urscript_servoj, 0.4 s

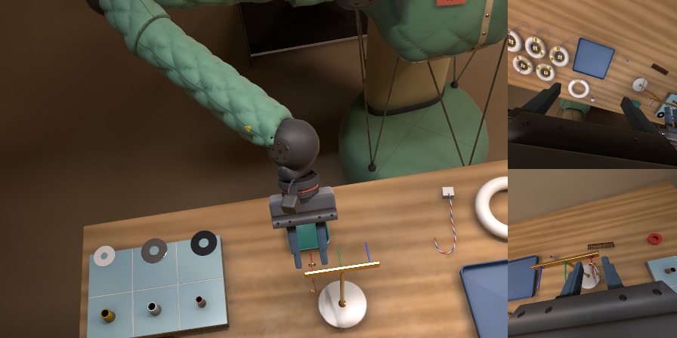R joints -7 108 12 125 70 -52 56, 705 -502 1037, 71 -6 -70, -8 -100 0, 34. L joints 125 11 -101 72 -57 97 -121, 805 -100 1236, 0 0 -100, 0 -100 0, 110. Torso joints 516. Camera 1071 -539 2025, -50 -2 -87, 18 97 -13
servoj([-0.1184, 1.8885, 0.2037, 2.1780, 1.2227, -0.9051, 0.9852]) # right
rq_move(176) # right
servoj([2.1769, 0.1988, -1.7628, 1.2536, -0.9931, 1.6958, -2.1067]) # left
rq_move(0) # left
set_torso([0.516])

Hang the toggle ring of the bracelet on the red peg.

servoj([-0.0732, 1.8667, 0.1830, 2.1967, 1.2269, -0.9326, 0.9743]) # right
